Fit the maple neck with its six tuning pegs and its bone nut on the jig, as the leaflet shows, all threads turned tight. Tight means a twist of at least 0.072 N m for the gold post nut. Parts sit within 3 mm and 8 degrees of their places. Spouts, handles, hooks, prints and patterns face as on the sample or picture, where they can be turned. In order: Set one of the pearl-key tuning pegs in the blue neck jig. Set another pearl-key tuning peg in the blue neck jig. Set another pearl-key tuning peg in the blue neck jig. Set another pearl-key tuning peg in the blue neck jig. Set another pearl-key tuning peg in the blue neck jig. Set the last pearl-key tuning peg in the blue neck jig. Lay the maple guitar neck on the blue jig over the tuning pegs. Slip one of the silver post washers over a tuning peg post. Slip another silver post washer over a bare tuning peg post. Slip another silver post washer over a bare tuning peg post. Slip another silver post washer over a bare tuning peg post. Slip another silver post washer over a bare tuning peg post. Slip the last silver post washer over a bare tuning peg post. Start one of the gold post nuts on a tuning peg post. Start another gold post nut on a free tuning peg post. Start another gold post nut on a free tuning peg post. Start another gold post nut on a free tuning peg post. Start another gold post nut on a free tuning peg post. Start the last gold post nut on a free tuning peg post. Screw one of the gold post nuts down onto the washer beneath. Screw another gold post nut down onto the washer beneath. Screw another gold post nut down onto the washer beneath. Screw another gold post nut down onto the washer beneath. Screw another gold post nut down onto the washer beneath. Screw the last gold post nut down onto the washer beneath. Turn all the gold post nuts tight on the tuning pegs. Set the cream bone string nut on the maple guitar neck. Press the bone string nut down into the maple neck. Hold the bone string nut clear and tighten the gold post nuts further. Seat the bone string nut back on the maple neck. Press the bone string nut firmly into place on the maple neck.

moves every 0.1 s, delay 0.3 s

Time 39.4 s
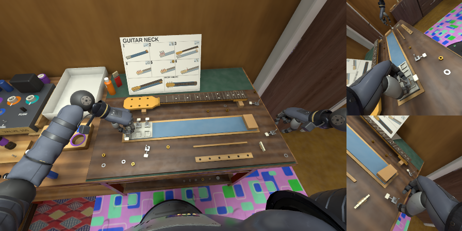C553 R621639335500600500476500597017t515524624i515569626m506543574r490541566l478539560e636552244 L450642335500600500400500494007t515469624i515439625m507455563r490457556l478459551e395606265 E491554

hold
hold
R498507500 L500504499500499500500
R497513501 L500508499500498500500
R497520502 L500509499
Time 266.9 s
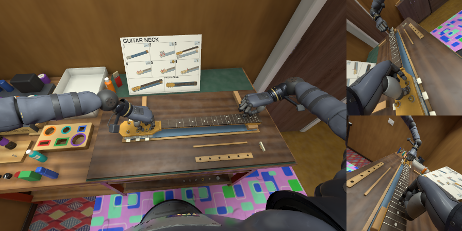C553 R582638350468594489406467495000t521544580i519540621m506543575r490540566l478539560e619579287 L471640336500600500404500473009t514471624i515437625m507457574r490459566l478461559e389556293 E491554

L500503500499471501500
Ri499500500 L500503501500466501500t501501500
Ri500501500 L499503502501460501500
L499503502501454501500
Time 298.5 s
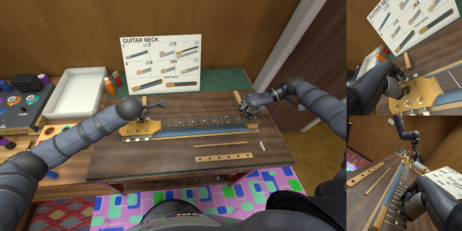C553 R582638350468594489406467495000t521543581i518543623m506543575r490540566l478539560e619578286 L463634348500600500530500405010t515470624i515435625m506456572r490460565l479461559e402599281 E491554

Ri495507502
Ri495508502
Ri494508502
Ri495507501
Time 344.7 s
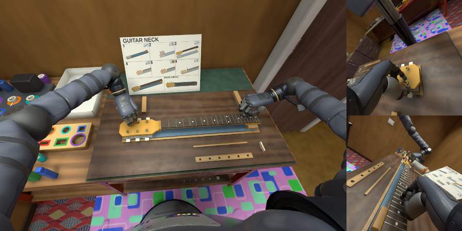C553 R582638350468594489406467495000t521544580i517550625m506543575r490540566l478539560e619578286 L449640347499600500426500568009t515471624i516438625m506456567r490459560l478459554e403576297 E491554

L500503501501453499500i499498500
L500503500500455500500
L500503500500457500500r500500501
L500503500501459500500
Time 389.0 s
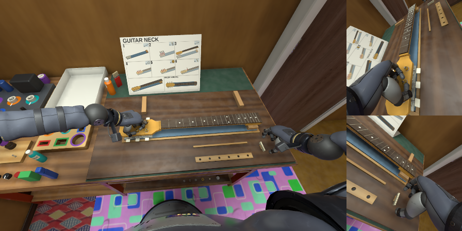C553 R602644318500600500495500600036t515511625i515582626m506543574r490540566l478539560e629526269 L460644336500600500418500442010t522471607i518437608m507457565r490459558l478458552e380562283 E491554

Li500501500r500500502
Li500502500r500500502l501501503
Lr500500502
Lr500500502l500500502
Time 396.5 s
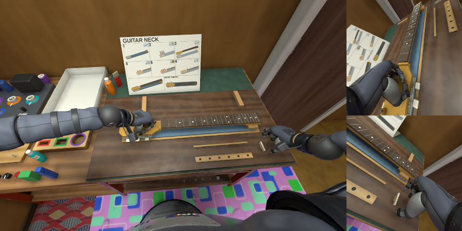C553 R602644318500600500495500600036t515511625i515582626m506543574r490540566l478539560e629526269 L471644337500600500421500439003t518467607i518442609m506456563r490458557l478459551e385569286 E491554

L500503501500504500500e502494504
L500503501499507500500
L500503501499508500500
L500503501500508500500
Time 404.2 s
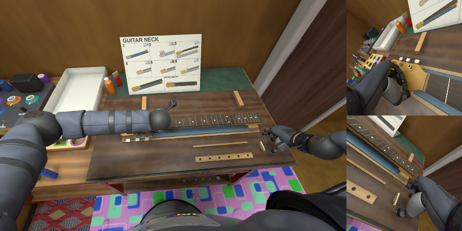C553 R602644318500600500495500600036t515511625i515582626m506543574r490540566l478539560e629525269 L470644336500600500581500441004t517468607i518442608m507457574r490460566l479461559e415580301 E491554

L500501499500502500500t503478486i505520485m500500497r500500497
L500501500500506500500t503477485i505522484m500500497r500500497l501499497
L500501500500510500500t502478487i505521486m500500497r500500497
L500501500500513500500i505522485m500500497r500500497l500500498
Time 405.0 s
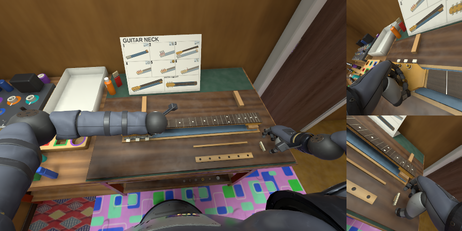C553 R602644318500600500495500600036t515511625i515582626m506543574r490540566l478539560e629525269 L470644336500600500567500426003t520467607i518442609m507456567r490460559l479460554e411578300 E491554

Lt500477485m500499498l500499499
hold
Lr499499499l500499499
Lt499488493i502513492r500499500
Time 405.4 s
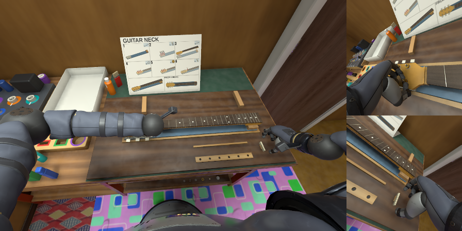C553 R602644318500600500495500600036t515511625i515582626m506543574r490540566l478539560e630526269 L470644336500600500563500423003t520466607i518442609m507456563r490459557l478459552e410577300 E491554

Lt501500500i500501500m500501501r500501500l500501500
Lt500502500i500499500r500501501l500501501
L500502500t501503500i500497500
Lt500504501i500496500
Lt500503500i499495500
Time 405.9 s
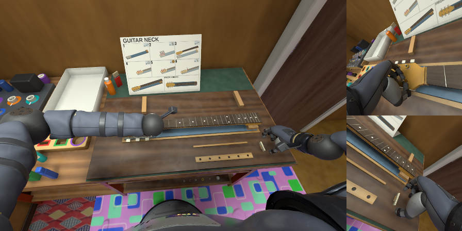C553 R602644318500600500495500600036t515511625i515582626m506543574r490540566l478539560e629526269 L470644336500600500563500423004t521467607i518441609m507456564r490460557l478459552e410576300 E491554

hold
Li499496501
hold
hold
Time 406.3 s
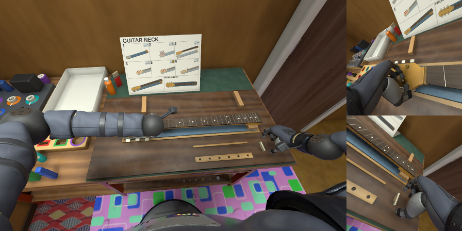C553 R602644318500600500495500600036t515511625i515582626m506543574r490540566l478539560e629526269 L470645335500600500563500423009t521471607i518437608m507456564r490460557l478459552e410577300 E491554

L500498501
L500493502
L499490507500495500500t499500500i500499500m500500502r500500501l501500501
L498492517500487500500t498499500i500501499m500500506r500500502l501502503
L498497524500482500500t498499500m500500506r500499504
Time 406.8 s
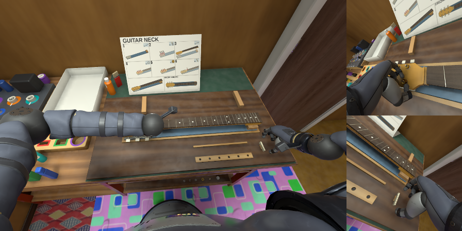C553 R602644318500600500495500600036t515511625i515582626m506543574r490540566l478539560e629526269 L470642336500600500564500423011t521471607i517434609m507457564r490460557l478459552e410576300 E491554

L499503526500481500500t498499500m500500506r500500504l500501505e519502507
L499508520500486500500m500500504
L499511510500493500500r500500502
L499510502t500496500i501506500m499500502r500500504l501500502
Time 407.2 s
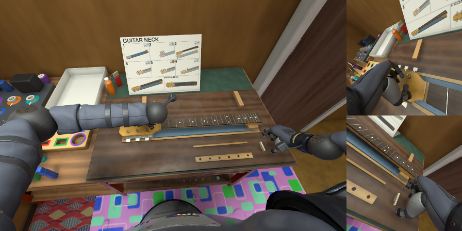C553 R602644318500600500495500600036t515511625i515582626m506543574r490540566l478539560e629526269 L469641345500600500579500439010t519470607i517435608m507457571r490459561l479461556e416576303 E491554

L500506500
L500503500501501500500t500496500i501506500
Lt499499500i500506500
Lt500503499i500501499
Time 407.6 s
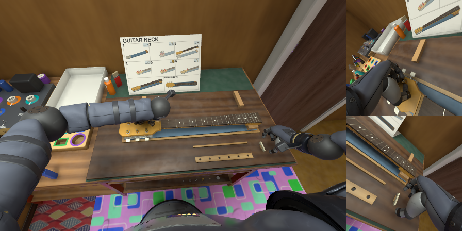C553 R602644318500600500495500600036t515511625i515582626m506543574r490540566l478539560e629526269 L469644347500600500583500444005t518468607i518439608m506457574r490460565l479461559e419578303 E491554

Lt501493495i502508495m500499499r500500499l500500499
Lt502484490i503515489m500500497r500500497l500500497
Lt502478487i504521485
L501501500500503500500m501500497r500500497l501500497
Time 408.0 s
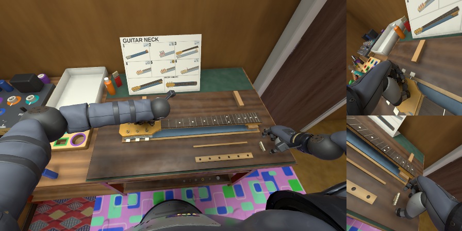C553 R602644318500600500495500600036t515511625i515582626m506543574r490540566l478539560e629526269 L469645347500600500583500444004t518468606i519442608m506457574r490460566l479461559e418578303 E491554

L501501501499508500500t502477486i504523484m501500497r500500497l501499497
L500501500499515500500m500500497r500500497
L500501500500522500500m500500497r500500497l500500498
L500502501500526500500m500500497r500500497l500500498e482488497
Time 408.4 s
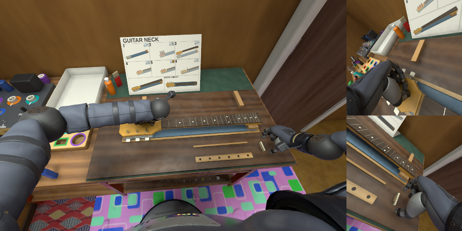C553 R602644318500600500495500600036t515511625i515582626m506543574r490540566l478539560e629526269 L469644347500600500578500437003t519467607i518441609m507457569r490460561l479460555e417578303 E491554

L501502501500526499500
L501502501500523499500m500500497r500499498l500499498
L501502501500519500500
L501502501500512500500
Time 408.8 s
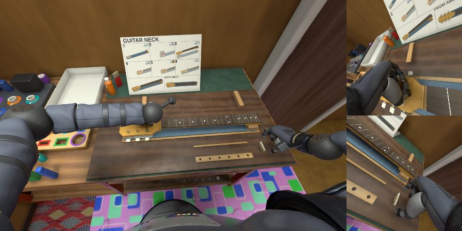C553 R602644319500600500495500600036t515511625i515582626m506543574r490540566l478539560e630526269 L469644348500600500554500416002t521466607i518442609m507457566r490460558l479460553e410574302 E491554

L501502501500506500500t498478485m500499499r499499499l500499499
hold
hold
Lt498483490i504518487r500499499
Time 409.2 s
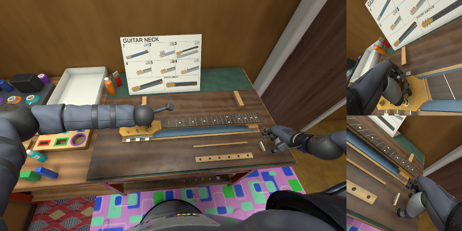C553 R602644318500600500495500600036t515511625i515582626m506543574r490540566l478539560e630526269 L469644348500600500538500407003t522466607i518442609m507456564r490459557l479459551e405572300 E491554

Lt499494497i502507497r501500500
Lt500501500i500499500
Lt500502500i499498500r500501501
L501502500t501504500i499496500
Lt500505500i499495500
Lt498502500i499493500m500501505r500500503l501502502
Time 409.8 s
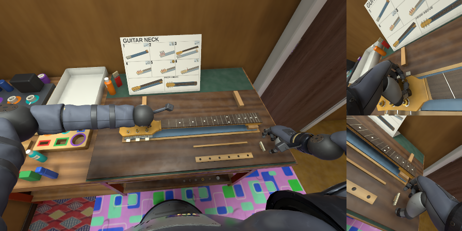C553 R602644318500600500495500600036t515511625i515582626m506543574r490540566l478539560e629526269 L469644348500600500537500407004t522467607i518441609m507456563r491459557l478459551e405572300 E491554

Lt496500500m500500506r500501504l500502505
Lm500500506l500501504
Li500499499m500500506r500500505l500501503
L500501500500498500500t498500499r500500504l500499503
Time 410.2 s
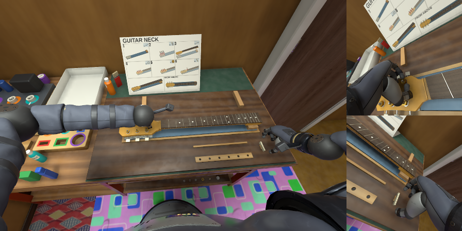C553 R602644318500600500495500600036t515511625i515582626m506543574r490540566l478539560e629526269 L469644348500600500537500407010t521471607i518436608m507456566r490459559l479460552e405572300 E491554

L500500500500492500500i500501500m500500503l500500503e507499504
L500499500500484500500t499500500i500502501r500500502
L500499500500475500500i500502500
L500501499500469500500l501500501
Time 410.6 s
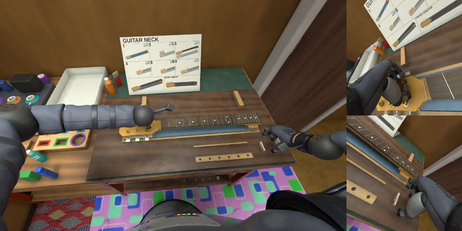C553 R602644318500600500495500600036t515511625i515582626m506543574r490540566l478539560e629526269 L469645348500600500542500409010t518470606i517434607m507456573r490460564l478460557e406572300 E491554

L500501499500472500500
L500501499500479501500t500496500i500504500e518506505
L500501499500489501500t500495500i500505500l500500501
L500501500500497500500
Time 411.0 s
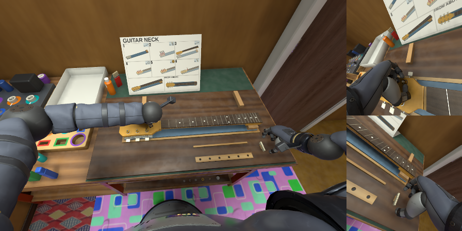C553 R602644318500600500495500600036t515511625i515582626m506543574r490540566l478539560e629526269 L469644348500600500570500429010t517471607i518436608m507456574r490460566l479461559e414577302 E491554

Li500505500
Lt500503500i500505500
Li500501500
Lt501493495i502507495m500500499r500500499l500500499
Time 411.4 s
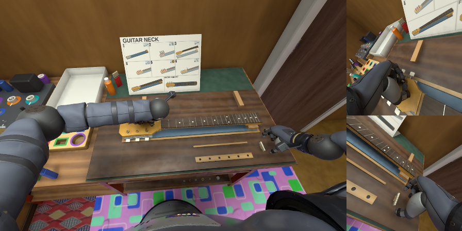C553 R602644318500600500495500600036t515511625i515582626m506543574r490540566l478539560e629526269 L469644347500600500580500440003t517466607i518440608m507456574r490460566l479461560e417577303 E491554

Lt502483491i503514490m500500497r500500497l500500497
L501501500500501500500t503478487i504519486
L501501500500505500500m500500497r500500497l501500497
L500501501500510500500t503478487i504521485m500500497r500500497l501499498
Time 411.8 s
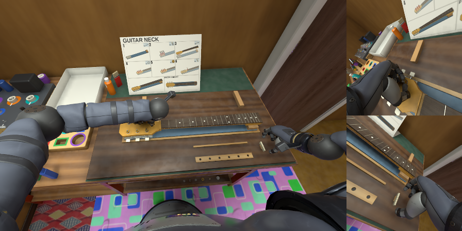C553 R602644318500600500495500600036t515511625i515582626m506543574r490540566l478539560e629525269 L469644347500600500580500440002t518466605i519443607m507456573r491460565l479461559e417577303 E491554

L500501501500517500500m500500497l501499498
L500501501500522500500m500500497r499500497l500500498
L500502501500524500500i505522484m500500497l500500498e482489496
L500502501500523500500m500500497r500499497l500500498
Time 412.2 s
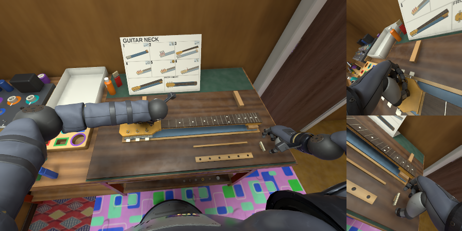C553 R602644318500600500495500600036t515511625i515582626m506543574r490540566l478539560e629526269 L469644348500600500573500432001t518465606i519442608m507456569r491460561l479460555e414576302 E491554

L500502501500519500500
L500502501500514500500i505522483m500499498r500499498l500499498
L500502501500508500500
hold
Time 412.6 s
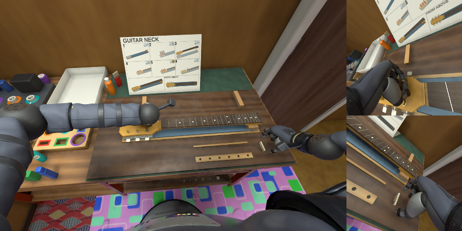C553 R602644318500600500495500600036t515511625i515582626m506543574r490540566l478539560e629526269 L469644348500600500546500411001t519465606i518443608m507456565r490459558l479460553e407572301 E491554

Lt501478486m500500499r500498499l500499499
hold
Lt501483490i504517488r500499500
Lt500494497i501507497r500501500
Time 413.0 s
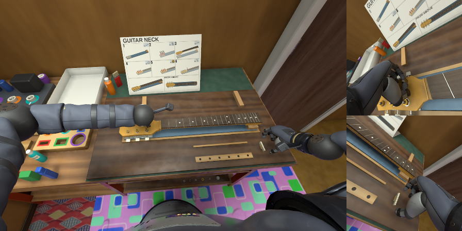C553 R602644318500600500495500600036t515511625i515582626m506543574r490540566l478539560e629526269 L469644348500600500537500407002t519465606i519443608m507455563r490458556l478459551e405571300 E491554

Lt500501500i500499500m500500501l500501501
Lt500502500i500498500r500501500
Lt500504501i500496500
Lt500505501i499496500
Lt499505500i499495500m500501504r500501502l500500502
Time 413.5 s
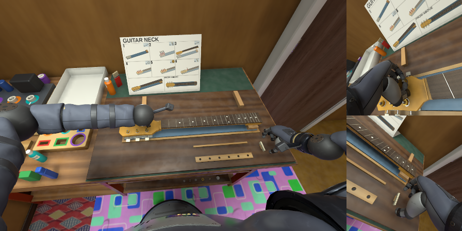C553 R602644318500600500495500600036t515511625i515582626m506543574r490540566l478539560e629526269 L469644348500600500537500407003t519466606i518442609m507455563r490458556l478459551e405571300 E491554

Lt499501499m500500506r500501506l501501503
Li500498499m500500506
Lm500500506l501502504
L500500500r500500502
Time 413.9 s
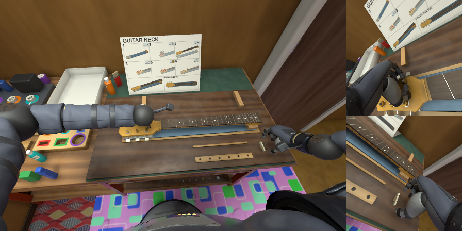C553 R602644318500600500495500600036t515511625i515582626m506543574r490540566l478539560e629525269 L469644348500600500537500407011t519472607i518437609m507456566r491459558l478459553e405571300 E491554

L500495500500501500500r500500502l501501503
L500490500500504500500m499500501l500500502
L500490500500514500500r500500502e488487497
L500494501500526500500m500500501r500500502l500500501e482483494
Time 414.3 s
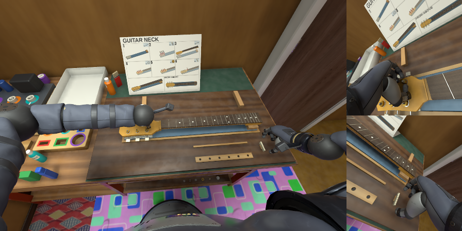C553 R602644318500600500495500600036t515511625i515582626m506543574r490540566l478539560e629525269 L469643348500600500537500407010t518471606i518436608m507456573r491460563l479461557e405571300 E491554

L500498501500537500500l500500501e476483489
L499501501500543500500
L499503500500540499500e481482490
L500505500500531499500
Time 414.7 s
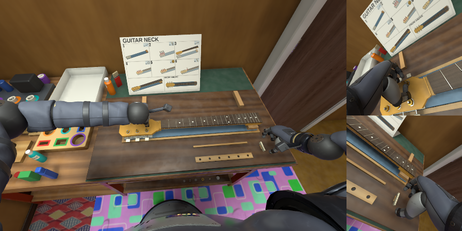C553 R602644318500600500495500600036t515511625i515582626m506543574r490540566l478539560e629526269 L470640348499600500510500401010t518471606i518436608m506456574r491460565l479461559e398565297 E491554

L501509501500518499500
L500512501500507500500t499496500i500504500
L500510499499502500500t499495500i500505500
L500504500500501500500i501505500
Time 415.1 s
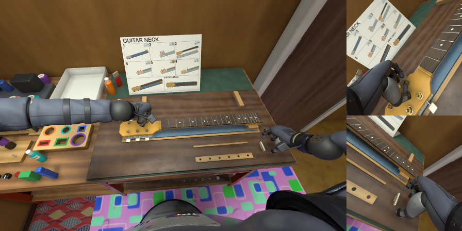C553 R602644318500600500495500600036t515511625i515582626m506543574r490540566l478539560e629526269 L470642349500600500458500409010t518471606i518435608m506456574r491460566l479461559e393560295 E491554

Lt500500501i500505500
L499501500t500503500i500505500
Li500505500
L500502500t501496498i501504498
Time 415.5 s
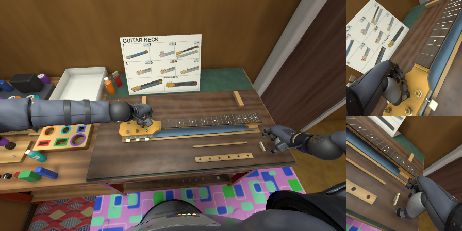C553 R602644318500600500495500600036t515511625i515582626m506543574r490540566l478539560e629526269 L470644348500600500456500410004t517467606i518440608m507456574r491460566l479461559e393561295 E491554

Lt502486494i503511493m500500497r499500498l500499498
L500501499500501500500t503479489i504517487r500500497l501500497
L500501499500506499500t503478487i502519485m500500497r500500497l501499497
L501501500500512500500t503477486i500521484m500500497r500500497l501499497
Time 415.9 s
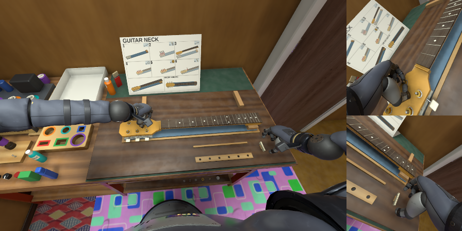C553 R602644318500600500495500600036t515511625i515582626m506543574r490540566l478539560e629526269 L469644348500600500456500410003t518468606i519444608m507456574r491460566l479461559e393561295 E491554

L500502500499519501500m500500497r500500497
L500502500499524500500m500500497r500500497l500500498
L500502501500522500500i505522483m500500497r500500497l500500498
L500502500500517500500
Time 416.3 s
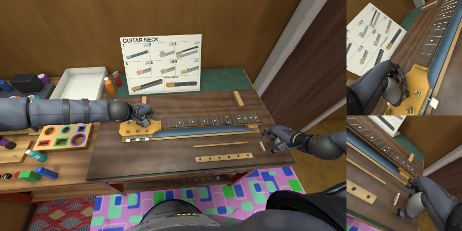C553 R602644318500600500495500600036t515511625i515582626m506543574r490540566l478539560e629526269 L470644348500600500445500416001t517466607i519443609m507456570r490460562l479460555e393557296 E491554

Re500498500 L499502500500514500500m500500497r500499498l500499498e513481508
L499502500500513500500e510489506
L500502501500513500500
L500502501500513500500m500499498r499499499l500499499
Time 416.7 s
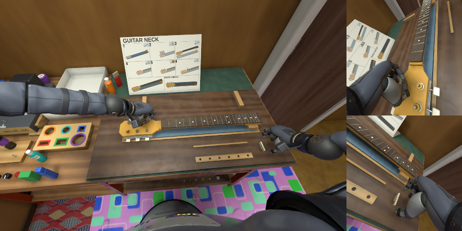C553 R602644318500600500495500600036t515511625i515582626m506543574r490540566l478539560e629526269 L470644348500600500423500436002t517466607i518443609m507456566r490460558l479460553e399546300 E491554

L500502501500510499500
hold
Lr500499499
hold
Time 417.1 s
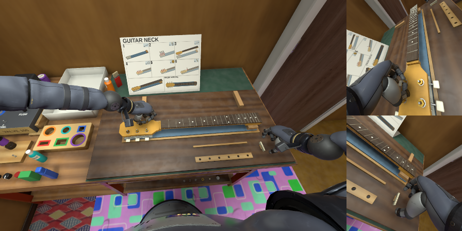C553 R602644318500600500495500600036t515511625i515582626m506543574r490540566l478539560e629526269 L470644349500600500413500451002t518466607i518443609m507455564r490458557l478458551e397551299 E491554

Lt503479487i505520485
Lt501490495i502510494
Lt500501500i500500501r500501500
Lt500502500i500498500
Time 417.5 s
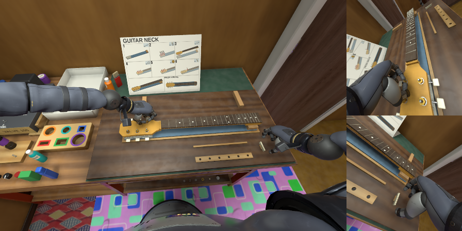C553 R602644318500600500495500600036t515511625i515582626m506543574r490540566l478539560e629526269 L470644349500600500412500453002t518466607i518443609m507455563r490458556l478458551e397552299 E491554

Lt500504501i500497500
Lt500504501i500496499
Lt499505501i499493500m500501504r500500503l500501501
Lt499501499i499495500m500501506r500501504l501502505
Lt499499499i499497500m500500506l500501504
